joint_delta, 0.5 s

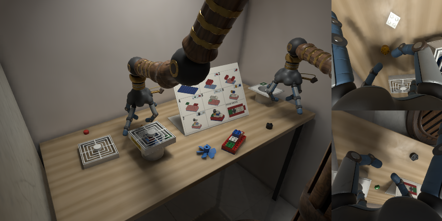R joints 0 -12 28 104 6 -93 -90, 391 -454 870, 0 0 -100, 45 89 0, 41, tips 0 -30 163, 146 0 158, 0 30 163, -143 0 160. L joints 2 25 -7 54 3 -79 36, 706 214 825, 0 0 -100, -85 -53 0, 42, tips 0 31 163, 143 0 160, 0 -31 163, -146 0 157. Torso joints 638. Base. Camera -142 609 1432, 73 -46 -51, -54 -84 -2

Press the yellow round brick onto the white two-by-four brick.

R500500500500500500500501t500500500i499500500m500500500r496500496 L495513501459496527514499t500500500i504500496m500500500r500500501 B500500500
